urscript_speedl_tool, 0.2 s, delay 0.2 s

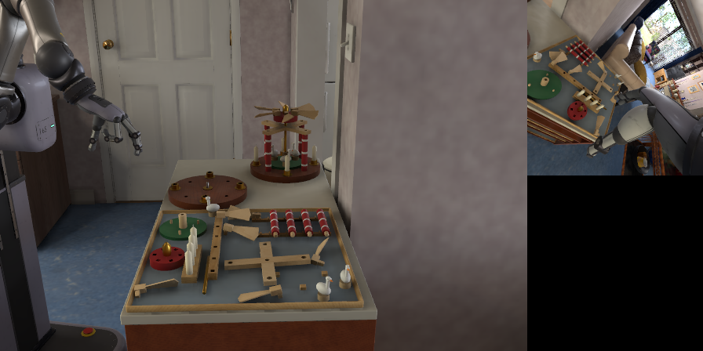R -305 331 1042, 0 100 0, 98 0 -18, 81, tips 13 -11 103, 20 89 104, 5 90 105, -9 34 59. Base. Camera 598, 0 35 94, 100 1 0

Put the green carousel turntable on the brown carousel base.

speedl(in_tool([0.076, 0.033, 0.076, 0.00, 0.00, -0.16]), a=5)
rq_move(65)
set_thumb([0.000, 0.048, 0.004])
set_index([0.000, -0.049, 0.002])
set_middle([0.000, -0.042, 0.000])
set_ring([0.000, 0.002, -0.005])
set_base([0.000, 0.000, 0.00])
